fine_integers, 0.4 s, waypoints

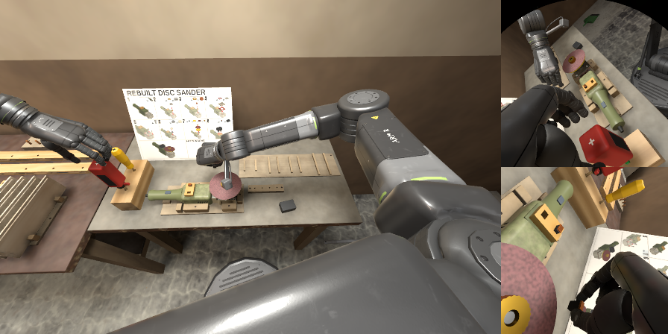R 485 -8 113, 39 -15 -91, 36 93 0, 2, tips 15 34 124, 16 57 126, 7 44 69, -10 41 61, -22 41 55. L 493 319 251, 0 0 -100, 35 94 0, 62, tips 15 -8 124, 21 -85 125, 4 -86 125, -12 -86 122, -28 -88 109. Base. Head -17 53. Camera 66 -20 640, 56 -18 -81, -30 -95 0
48515,-827,11259,5033,26640,-1126,175,1503,3353,12412,1647,5676,12608,662,4380,6853,-1026,4134,6114,-2162,4057,5495,49340,31890,25052,5553,30889,-21,6243,1545,-809,12437,2069,-8549,12532,400,-8554,12505,-1233,-8567,12179,-2796,-8802,10920,0,0,0,-3036,9335

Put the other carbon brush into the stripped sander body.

43250,6614,13876,4414,26751,-1007,0,1565,3761,12334,1673,5215,12528,658,4375,6920,-1043,4153,6105,-2124,4056,5481,49346,31886,25026,5555,30889,-13,6233,1552,-818,12439,2094,-8607,12502,406,-8600,12483,-1230,-8586,12179,-2770,-8727,10903,-5,10,3,-3027,9326
